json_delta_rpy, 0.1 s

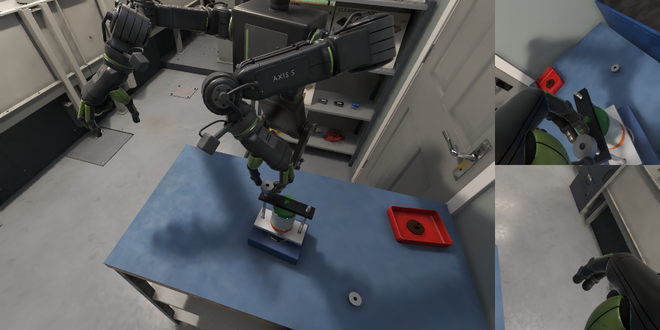R 619 -104 269, -1 0 -100, 92 -40 -1, 75, tips 15 2 125, 24 92 126, 6 91 126, -10 40 66, -22 39 59. L 529 280 223, -1 0 -100, 27 -96 -1, 23, tips 15 -26 124, 24 -65 125, 6 -64 126, -10 -43 56, -22 -42 51. Base. Camera 828 417 639, -57 -37 -74, -56 83 2

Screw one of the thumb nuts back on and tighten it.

{"left": {"position": {"x": 0.3, "y": -0.3, "z": -2.4}, "grip": 0.09}}
